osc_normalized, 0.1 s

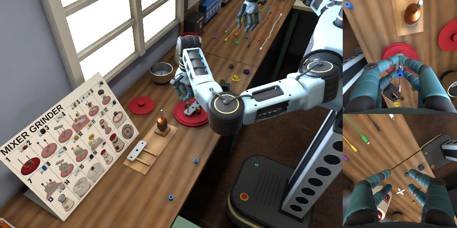R 430 -355 201, 0 0 -100, -83 56 0, 36, tips 19 -26 131, 19 26 131, -19 26 131, -19 -26 131. L 480 221 145, 0 0 -100, 98 -18 0, 0, tips 18 4 131, 19 -9 130, -19 -13 131, -19 13 131. Base. Camera 148 926 815, 35 -62 -70, -87 -49 0

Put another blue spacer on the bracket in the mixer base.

[0.000, 0.000, 0.000, 0.000, 0.000, 0.000, 0.36, 0.000, 0.000, 0.000, 0.000, 0.000, 0.000, 0.000, 0.000, 0.000, 0.000, 0.000, 0.000, 0.000, 0.000, -0.010, 0.000, 0.000, 0.000, 1.00, 0.000, 0.000, 0.000, 0.000, 0.000, 0.000, 0.000, 0.000, 0.000, 0.000, 0.000, 0.000, 0.000, 0.000, 0.000]
